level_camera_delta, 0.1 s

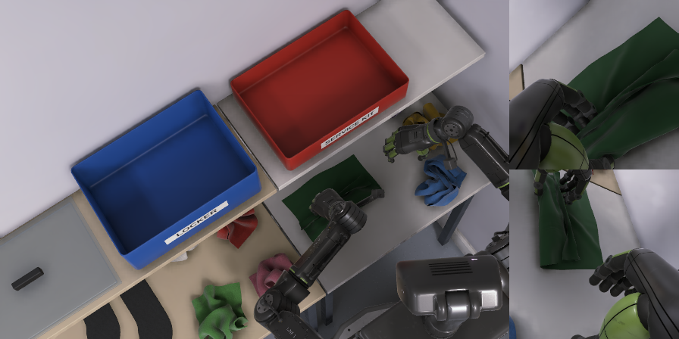R 237 1840 755, 0 100 1, -100 0 3, 62, tips 15 8 124, 21 85 125, 4 85 125, -12 86 121, -27 88 109. L 36 1906 626, 5 100 -7, 55 -8 -83, 38, tips 16 -20 124, 20 -72 125, 4 -73 125, -12 -69 121, -28 -71 109. Base. Camera 1932, -9 92 37, 100 10 0

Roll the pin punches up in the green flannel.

R500500500500500500499t500500500i500500500m500500500r500500500l500500500 L500506497493500496462t502467490i500520495m500512497r500503500l500504500 B500500500
